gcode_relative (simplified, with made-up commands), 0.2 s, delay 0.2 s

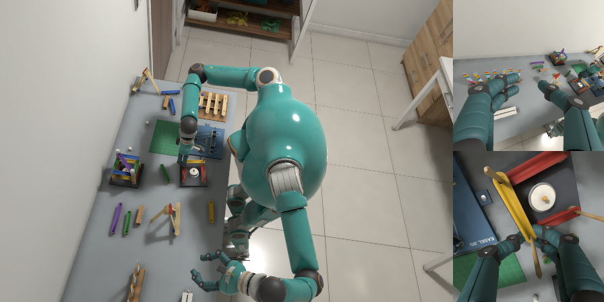R 363 -33 49, 2 7 -100, 31 95 7, 3, tips 0 -10 145, 12 10 146, -12 10 146. L 296 534 371, 73 -41 -54, -40 -90 15, 30, tips 0 24 146, 12 -23 147, -12 -23 147. Base. Camera 370 858 1421, -12 -57 -81, -99 1 14

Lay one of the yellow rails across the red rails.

T1 G91 G1 X0.0 Y0.0 Z0.9 A0.0 B0.0 C0.0 S9.8
T1 M100 (thumb) 0.0 -3.7 0.1
T1 M100 (index) 0.0 3.7 0.0
T1 M100 (middle) 0.0 3.8 0.1
T2 G91 G1 X0.0 Y0.0 Z0.0 A0.0 B0.0 C0.0 S29.9
